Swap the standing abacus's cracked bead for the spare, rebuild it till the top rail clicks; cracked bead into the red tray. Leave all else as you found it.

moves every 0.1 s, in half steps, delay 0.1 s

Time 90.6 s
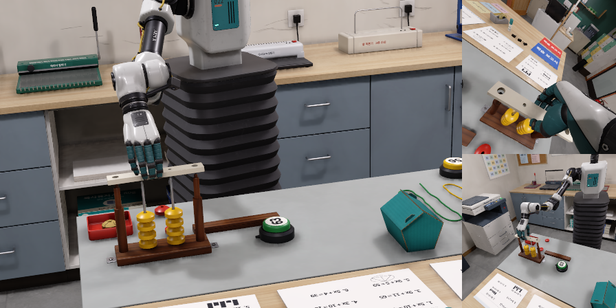C519 R449643660508600501525499403027t514525625i521567626m504567625r488567622l472563609e436616760

R500510504
R500510504r500496499
R500508504
R502506504
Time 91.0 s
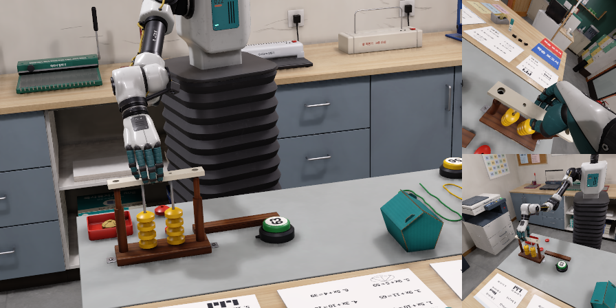C519 R449646660508600501525499403027t514525625i521567626m504567625r488567622l472563609e436617760

R502504502
R502502502
hold
R502502502
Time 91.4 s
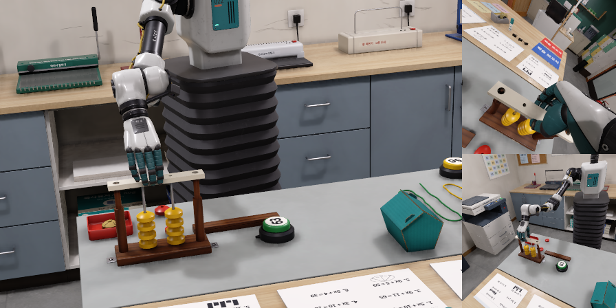C519 R449647660508600500525498403027t514525625i521566626m504567625r488567622l472563609e436617760

hold
R502502504
R502504506
R500504506t501519495i500489497m500496498
R498504504
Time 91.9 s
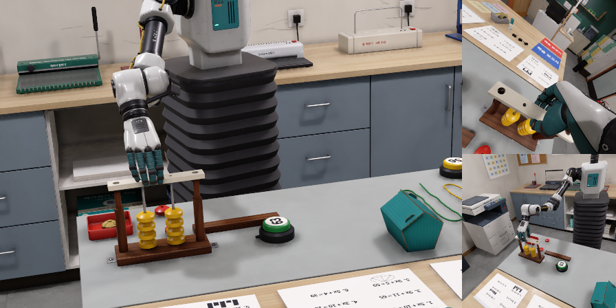C519 R449647660508600500525498403027t514525625i521566626m504567625r488567622l472563609e436618761

R500506502
hold
R502508504
hold
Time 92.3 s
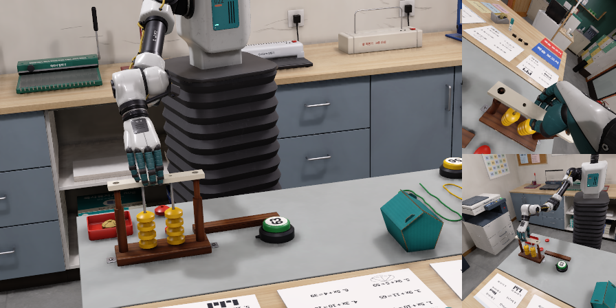C519 R449647660508600500525498403027t514525625i521566626m504567625r488566622l472563609e436617760

hold
R502500504502502500500
R502494504502504500500
R502494502
hold
R502496504
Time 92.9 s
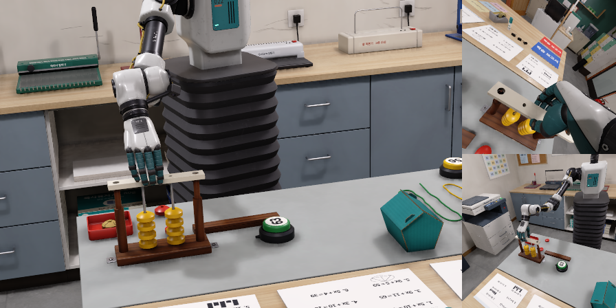C519 R449647660508600501524499403027t514525625i521566626m504567625r488567622l472563609e436617760

R500498504
R502500502
hold
hold
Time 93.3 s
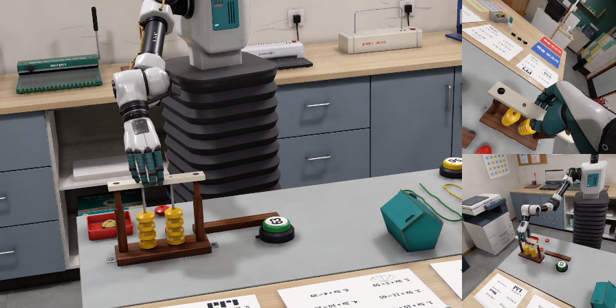C519 R449648660508600501524499403027t514525625i521566626m504567625r488566622l472563609e436618761

R502496504
R500496506
hold
R498498504
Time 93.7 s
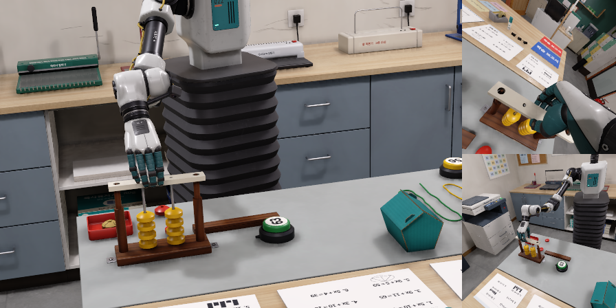C519 R449648660508600501524499403027t515525625i521566626m504567625r488566622l472563609e436618761

R498496502
R500498502t502519495m500497499r500497499
R502498502
hold
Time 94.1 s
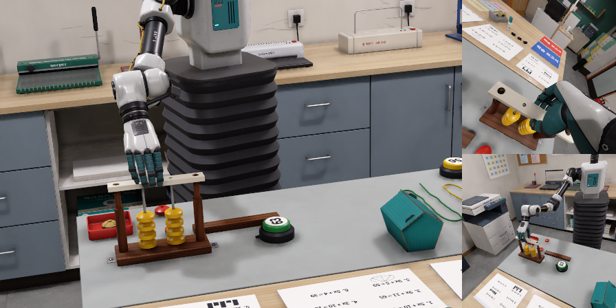C519 R449648660508600501524499403027t515525625i521566626m504567625r488566622l472563609e436618761

hold
R502496504
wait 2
R500512502
R500528502
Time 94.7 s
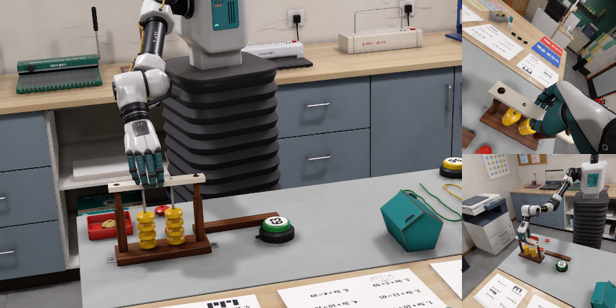C519 R449649660508600501524499403027t515525625i521566626m504567625r488566622l472563609e436618761

R500540504
R502538504
R502532504
R502522504
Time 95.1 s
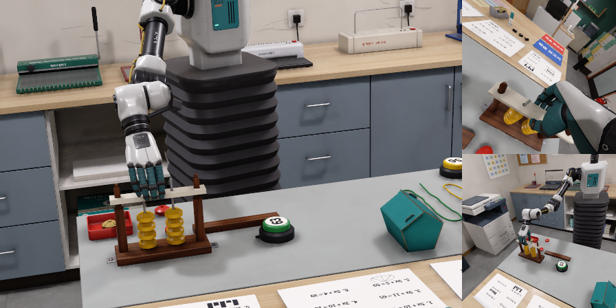C519 R449657660508600501524499403027t515525625i521566626m504567625r488566622l472563609e436619762

hold
R500500504
R500496502
hold
hold
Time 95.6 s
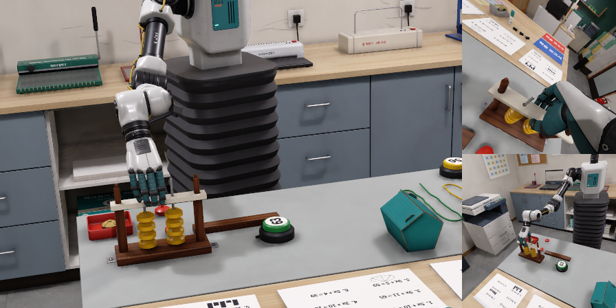C519 R449659660508600501524499403027t515525625i521566626m504567625r488566622l472563609e437620762

Rt500510498i500494499m500498500r500499500
Rt501500500i500499500m500499500r500499500
Rt500498500i500502500m500502500r500502500l500502500
Rt500496500i500504500m500504500r500504500l500505500
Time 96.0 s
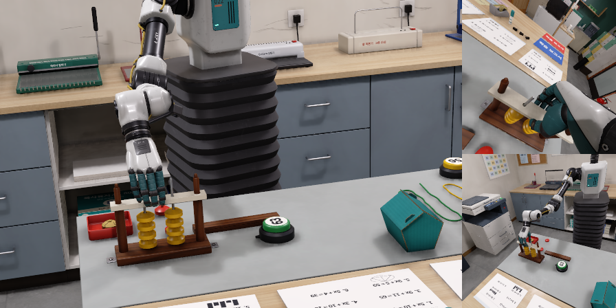C519 R449659660508600501524499403029t515524625i521567626m504567625r487567622l472563609e437620762

Rt500493500i500510500m500509500r500510500l500512500
Ri500508499m500506500l500513500
Rt500497499i500504499
Rt500500499m500501500
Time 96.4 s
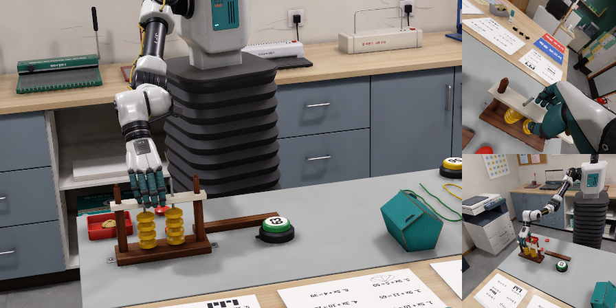C519 R449659660508600501524499403043t515517625i521576626m504575625r487575622l472574610e437620762

Rt500501500
hold
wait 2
R502482504
R502470504
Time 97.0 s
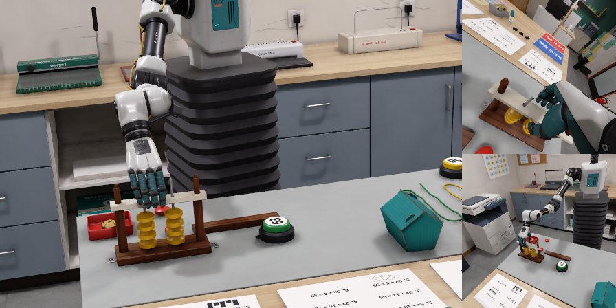C519 R449659660508600501524499403044t515517625i521576625m504576625r487577622l472578609e437620762

R500462502
R500468502
R500478504
hold
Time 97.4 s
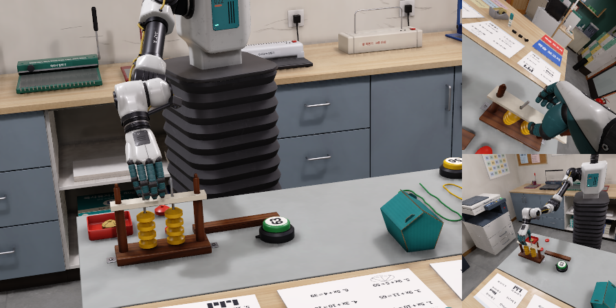C519 R449654660508600501524499403044t515517625i521576625m504576625r487577622l472578609e436619762

R500496504
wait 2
Ri500501501m500499500
Rt500493501i499509502m500491497r500494498l501499500
Rt500483501i497519501m501476480r501480487l503485497
Rt500475499i495524498m502470459r502465465l506466482
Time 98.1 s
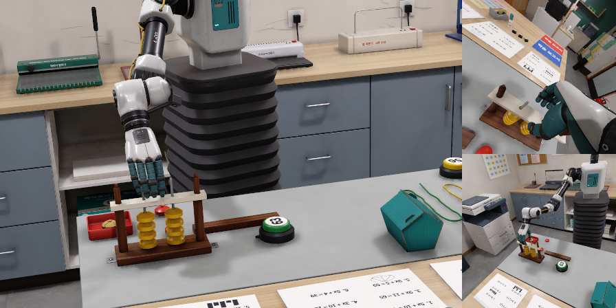C519 R449653660508600501524499403046t515516625i521579626m504573624r487575621l472578609e436619762

Rt500478497i496519496m502480461r502473456l506464460
Ri497510497m501495477r501487462l504480457
Rm501498491r501498479l501494469
Rm500500494r500500493l500501489
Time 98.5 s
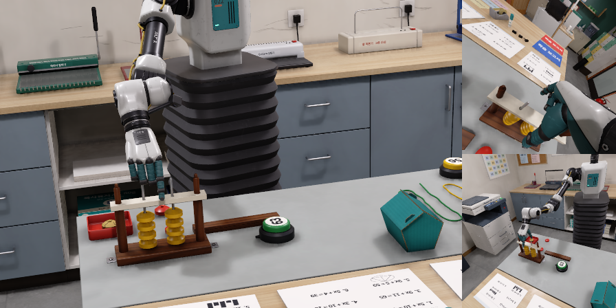C519 R449653660508600501524499403070t515490623i516605624m506544580r490540575l479538571e436619761

Rr500500498l500501497
Rr500500499
hold
hold
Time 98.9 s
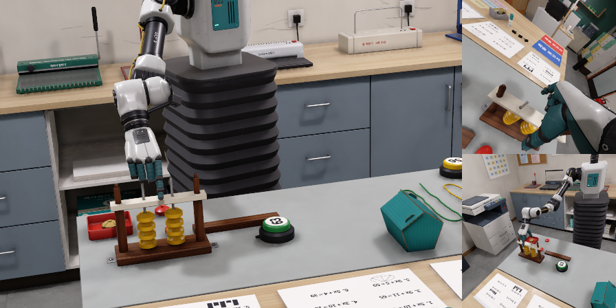C519 R449653660508600501524499403072t515488623i515606623m506544575r490540567l479539560e436619762

R498484508t500516502i500483502
R496472512t500517502i500482502
R494460518t500515501i500485501
R495456522t500510500i500488500
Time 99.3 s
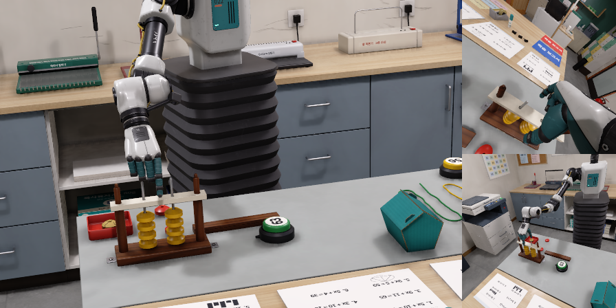C519 R448651661508600501524499403053t515500625i515591625m506544575r490540566l478539560e435619762

R493460532498506496500t500510500i500496500
R493474542498514492500t500505500i500496500
R495498548498522486500t500503500i500498500
R499520546498528482500t500500499
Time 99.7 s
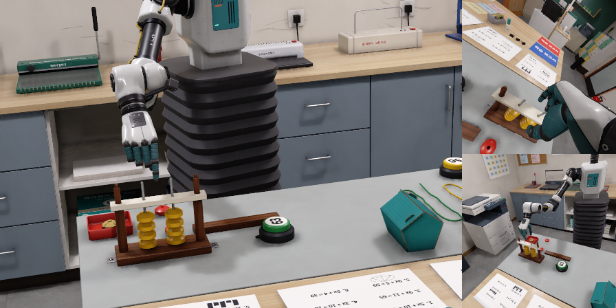C519 R447645666511599499519497402036t515512625i515582626m506544575r490540566l478539560e430623766

R503538546498530480500t500506499i500492499m500500498r500500498l500500498
R505546544498532480500t500501500i500497500m501500500r500500499l501500500
R507552542498532480500i500501500
R507554540498532480500m500500501r500500501l500500501
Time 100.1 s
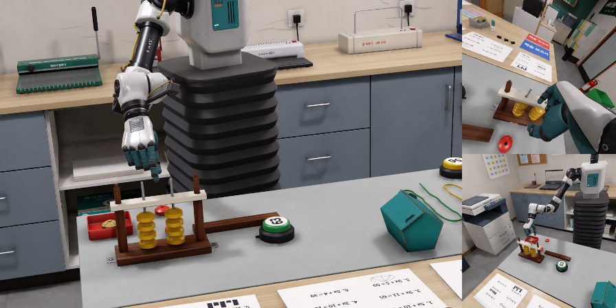C519 R448651675522597494498494400030t515515624i515576625m506544573r490540565l479539559e423632777

R507554536498532480500
R505548530496532480500
R507546526496532480500
R507548524498530480500
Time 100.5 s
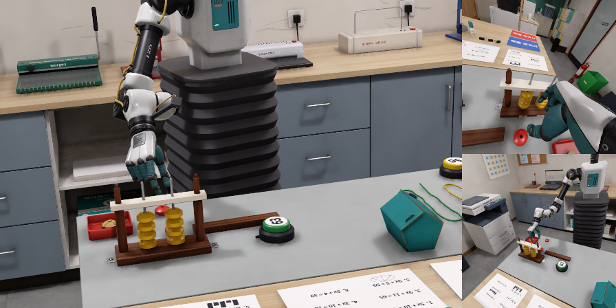C519 R449662681533593485475493403033t515513625i515579625m506544574r490540566l478539560e421639789

R507550522498532480500
R507552522496532480500
R509552522496530482500
R508548518498528482500
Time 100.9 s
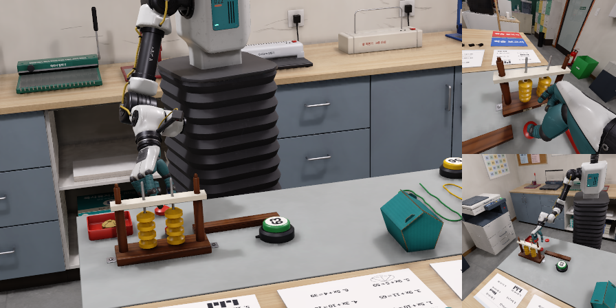C519 R451672685541587474454496411033t515513625i515579625m506544574r490540566l478539560e424644797

R506540514498524486500
R506528510498516490500
R504514506498508496500
hold
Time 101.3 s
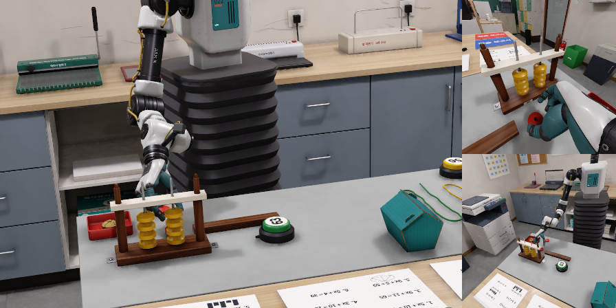C519 R452681687545582466440499420033t515513625i515579625m506544574r490540566l478539560e428647803

hold
R502496502500500500500
hold
R502508502
R500530504502500498500
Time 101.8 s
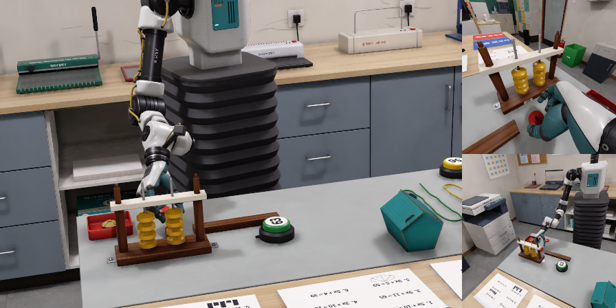C519 R452681687545582465439499421033t515513625i515579625m506544574r490540566l478539560e429647803

R500544504
R500542504
R502528502
hold
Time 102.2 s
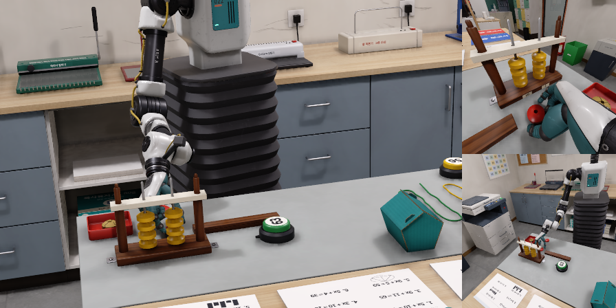C519 R452690688546582465439501421033t515513625i515579625m506544574r490540566l478539560e430647804

hold
hold
Rt500506500i500495500
hold
Rt500505500i500495500
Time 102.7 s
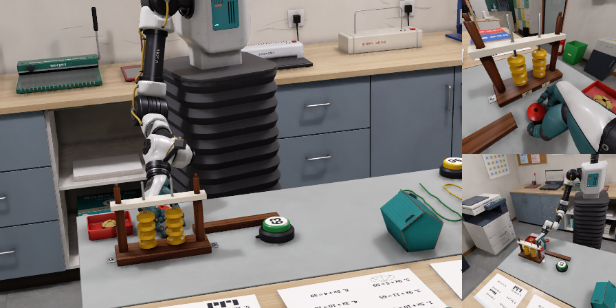C519 R452691688546582465439501421029t515516625i515577625m506544574r490540566l478539560e431648804

Rt500504500i500495500
Rt500504500i500495500
Rt500500499i500499500
Rt500506499i501494499m500500499r500500499l501500499
Rt500512497i501488497m500500497r500500497l501500497
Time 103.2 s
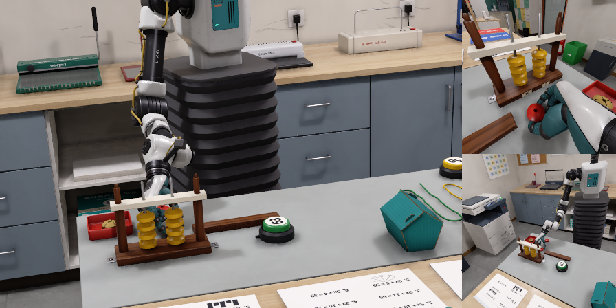C519 R452691688546582465439501421024t515519624i515573626m506544574r490540566l478539560e431648804

Rt501516497i502485497
Rm500500497r500500497l501500497
Rt501516497i501485497m500500497r500500497
Rm500500497r500500497l501500498
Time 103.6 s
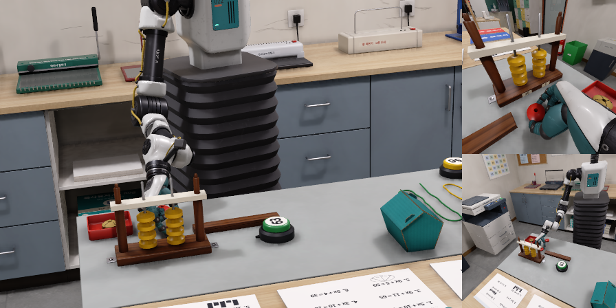C519 R452691688546582465439501421022t515521624i516572625m506544571r490540563l479539556e431648804

Rm500500497r500500497l500500498
hold
Rt502515497m500500497r500501497l500500498
R500494502
R502476502m500500497l500501498
